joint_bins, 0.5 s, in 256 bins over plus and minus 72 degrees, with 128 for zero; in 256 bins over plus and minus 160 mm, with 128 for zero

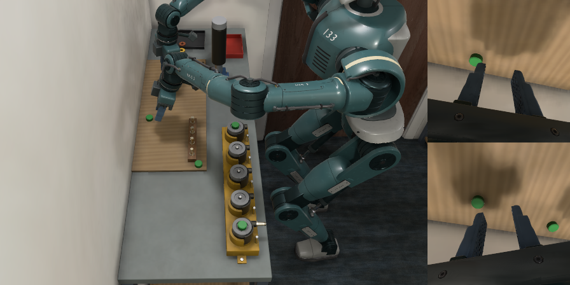R joints 99 22 -110 67 103 -72 17, 593 -127 98, 10 6 -99, -43 90 1, 36. L joints 95 13 -109 70 84 -65 61, 608 54 79, 33 0 -94, 0 100 0, 36. Torso joints 309. Base. Camera 455 1027 1049, -1 -66 -75, -100 2 0

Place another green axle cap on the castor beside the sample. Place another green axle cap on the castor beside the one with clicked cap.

121 127 126 114 129 134 110 82 119 109 131 94 131 129 113 84 127 128 128 128
